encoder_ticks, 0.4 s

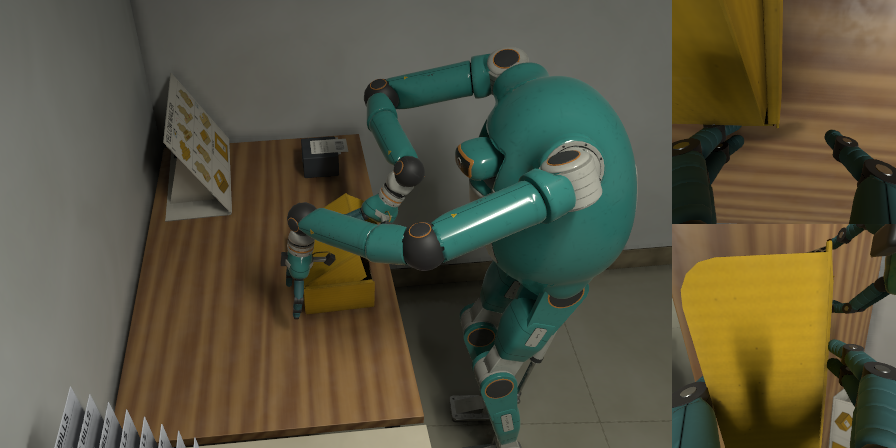R joints 83 28 -81 112 42 -88 99, 439 28 129, 55 5 -84, 83 5 55, 94, tips 0 -55 147, 12 56 148, -12 56 149. L joints 78 35 -72 64 75 -75 -43, 594 143 72, 14 0 -99, -4 100 0, 90, tips 0 54 146, 12 -53 146, -12 -53 147. Torso joints 484. Base. Camera 548 1348 1238, -4 -78 -62, -100 7 -3
2987,2366,1124,3322,2526,1043,3179,94,0,-55,147,12,56,148,-12,56,149,2939,2448,1231,2773,2899,1198,1563,90,0,54,146,12,-53,146,-12,-53,147,484,0,0,2048

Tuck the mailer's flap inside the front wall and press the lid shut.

2993,2369,1135,3312,2549,1047,3164,70,0,-43,147,12,44,148,-12,45,148,2939,2449,1231,2774,2899,1199,1562,91,0,54,146,12,-54,147,-12,-53,147,483,0,0,2048
